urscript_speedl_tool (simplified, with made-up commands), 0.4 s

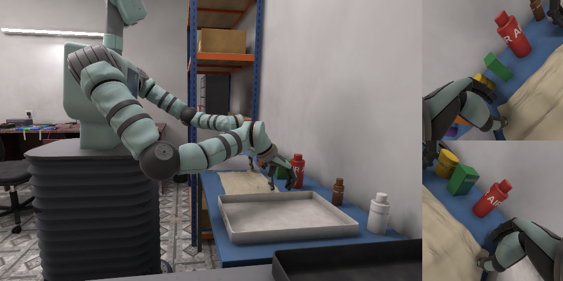R 226 275 660, 3 100 0, 99 -3 13, 37, tips 13 13 105, 18 63 105, 3 64 105. L 199 276 868, 3 100 1, -99 3 -13, 36, tips 13 -14 104, 18 -63 105, 3 -63 105. Base. Camera 308, 0 19 98, 100 -1 0

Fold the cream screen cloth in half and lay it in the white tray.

right: speedl(in_tool([0.008, -0.084, -0.019, 0.00, 0.00, 0.00]), a=5)
right: rq_move(102)
right: set_thumb([0.000, -0.014, 0.000])
right: set_index([0.000, 0.015, 0.000])
right: set_middle([0.002, 0.017, 0.000])
left: speedl(in_tool([0.003, 0.080, -0.019, 0.00, 0.00, 0.00]), a=5)
left: rq_move(104)
left: set_thumb([0.000, 0.016, 0.001])
left: set_index([0.000, -0.017, 0.000])
left: set_middle([0.000, -0.017, 0.000])
set_base([0.000, 0.000, 0.000])
